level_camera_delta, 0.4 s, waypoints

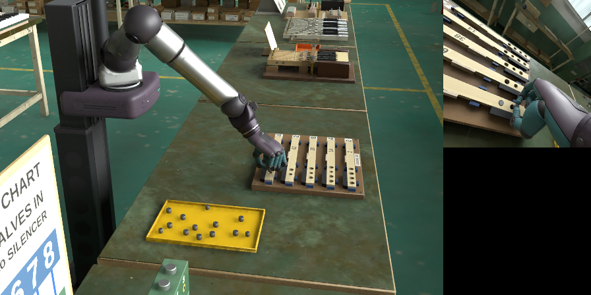R 143 764 1462, 0 100 0, 93 0 -37, 1, tips 17 35 106, 19 56 108, 7 45 63, -11 43 55, -22 42 50. Base. Camera 1621, 0 42 91, 100 0 0

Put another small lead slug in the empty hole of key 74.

R502504504t501506498i501494497m500500500r500500500l500500500
